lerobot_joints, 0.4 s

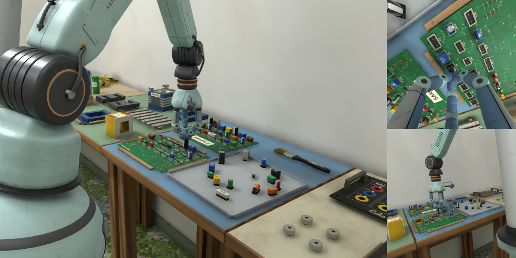R joints -32 29 106 -9 36 -91, 386 254 53, 1 0 -100, -63 77 0, 0, tips 0 -7 146, 8 5 146, -6 4 146. Torso joints 222. Base. Camera -108 -641 411, 48 82 -31, 87 -49 3
{"j1.pos": -31.6, "j2.pos": 29.1, "j3.pos": 106.1, "j4.pos": -9.0, "j5.pos": 36.4, "j6.pos": -90.8, "grip.pos": 0, "thumb_x.pos": 0.0, "thumb_y.pos": -6.9, "thumb_z.pos": 146.3, "index_x.pos": 8.3, "index_y.pos": 4.7, "index_z.pos": 146.2, "middle_x.pos": -5.7, "middle_y.pos": 3.9, "middle_z.pos": 146.1, "t1.pos": 222.1, "forward.pos": 0.0, "left.pos": 0.0, "turn_left.pos": 0.0}

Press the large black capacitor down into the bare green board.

{"j1.pos": -30.4, "j2.pos": 27.2, "j3.pos": 106.6, "j4.pos": -8.5, "j5.pos": 38.3, "j6.pos": -91.5, "grip.pos": 7, "thumb_x.pos": 0.0, "thumb_y.pos": -13.9, "thumb_z.pos": 146.6, "index_x.pos": 12.1, "index_y.pos": 6.7, "index_z.pos": 146.5, "middle_x.pos": -11.8, "middle_y.pos": 7.0, "middle_z.pos": 146.4, "t1.pos": 221.7, "forward.pos": 0.0, "left.pos": 0.0, "turn_left.pos": 0.0}
